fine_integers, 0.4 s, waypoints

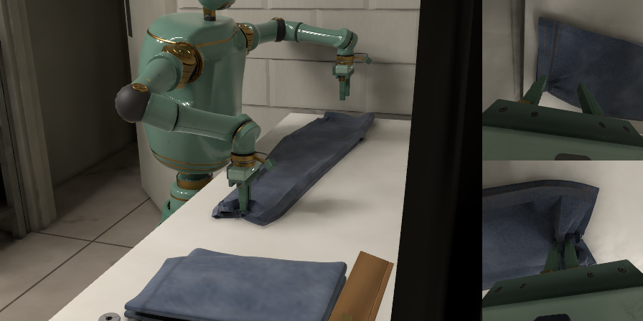R 341 -387 19, 0 -2 -100, 0 -100 2, 9. L 410 498 117, 0 0 -100, 0 -100 0, 60. Base. Camera 923 -1831 700, -36 87 -33, 93 37 -4
34060,-38747,1919,31228,57,-54,921,40952,49799,11727,31385,-11,78,6044,0,0,0

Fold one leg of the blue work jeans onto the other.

34109,-38746,2184,31288,50,-108,717,40981,49790,11712,31388,-9,72,6044,14,-2,-1
